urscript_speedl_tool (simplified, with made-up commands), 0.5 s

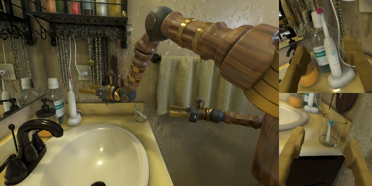R 178 285 691, -98 -1 19, 19 0 98, 64. L -238 173 661, -93 0 36, 36 -2 93, 56. Camera 377, 1 27 96, 100 -3 0

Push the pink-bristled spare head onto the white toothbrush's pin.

halt
